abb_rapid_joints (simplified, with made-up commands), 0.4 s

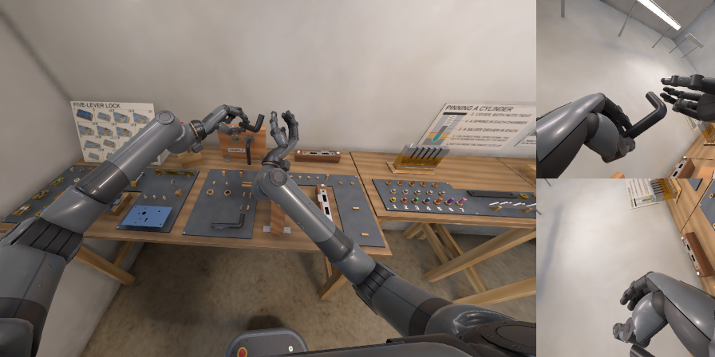R joints 24 14 -32 111 108 63 21, 639 -82 361, 70 19 69, 51 -80 -30, 34, tips 17 22 123, 26 71 124, 6 72 125, -13 40 67. L joints 49 47 -34 86 134 -26 -50, 704 38 302, 30 -79 -53, -46 37 -81, 12, tips 16 -33 123, 25 -61 125, 6 -62 124, -14 -43 57. Torso joints 704. Base. Camera 131 -6 612, 70 -5 -71, -7 -100 0
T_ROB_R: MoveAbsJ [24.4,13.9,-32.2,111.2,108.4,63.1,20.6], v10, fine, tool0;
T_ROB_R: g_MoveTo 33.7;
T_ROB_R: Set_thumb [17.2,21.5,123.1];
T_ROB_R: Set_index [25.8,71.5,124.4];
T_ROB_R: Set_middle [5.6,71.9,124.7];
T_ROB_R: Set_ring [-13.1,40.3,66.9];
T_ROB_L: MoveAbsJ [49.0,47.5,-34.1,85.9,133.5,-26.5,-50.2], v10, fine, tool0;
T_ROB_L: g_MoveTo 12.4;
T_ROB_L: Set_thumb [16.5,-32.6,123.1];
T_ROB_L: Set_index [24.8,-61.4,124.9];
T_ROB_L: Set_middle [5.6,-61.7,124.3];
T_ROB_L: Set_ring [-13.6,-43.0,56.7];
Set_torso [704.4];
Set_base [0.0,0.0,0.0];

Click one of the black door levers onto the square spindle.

T_ROB_R: MoveAbsJ [33.4,12.4,-34.9,102.7,106.9,72.3,25.5], v100, fine, tool0;
T_ROB_R: g_MoveTo 33.8;
T_ROB_R: Set_thumb [17.2,21.4,123.1];
T_ROB_R: Set_index [25.9,71.6,124.4];
T_ROB_R: Set_middle [5.6,71.8,124.2];
T_ROB_R: Set_ring [-13.1,40.3,67.5];
T_ROB_L: MoveAbsJ [52.9,43.1,-37.9,88.2,134.4,-6.5,-45.0], v200, fine, tool0;
T_ROB_L: g_MoveTo 0.0;
T_ROB_L: Set_thumb [22.9,-68.4,105.3];
T_ROB_L: Set_index [22.8,-41.5,116.0];
T_ROB_L: Set_middle [5.6,-43.8,115.6];
T_ROB_L: Set_ring [-13.5,-43.0,56.7];
